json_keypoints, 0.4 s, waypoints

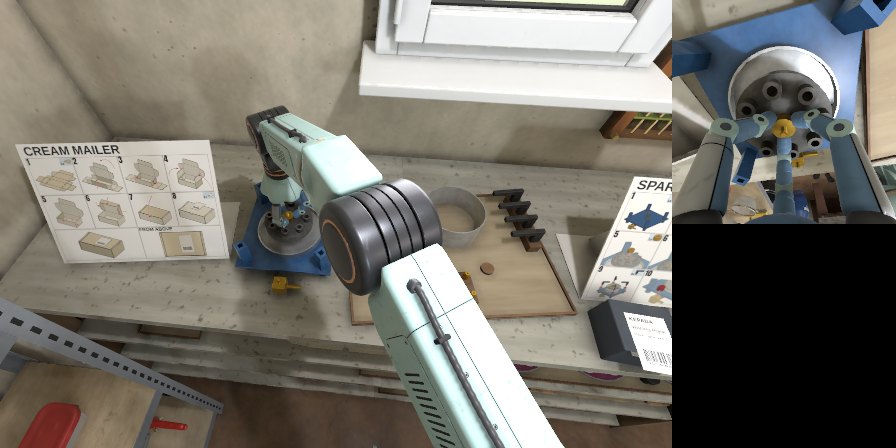R 457 507 923, 0 0 -100, -48 -88 0, 21, tips 0 -18 146, 15 9 146, -16 10 146. Base. Camera 40 235 1545, 56 20 -81, 33 -94 0
{"arm": {"points": [457.4, 507.3, 1043.4, 467.2, 525.1, 923.4, 447.7, 489.4, 923.4], "thumb": [0.0, -18.3, 146.0], "index": [15.3, 8.8, 145.8], "middle": [-16.5, 9.7, 145.9]}, "base": [0.0, 0.0, 0.000]}

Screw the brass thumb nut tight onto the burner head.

{"arm": {"points": [456.0, 507.7, 1049.1, 457.7, 535.0, 929.0, 454.3, 480.5, 929.1], "thumb": [0.0, -25.8, 146.4], "index": [22.2, 12.8, 146.3], "middle": [-22.7, 13.3, 146.5]}}
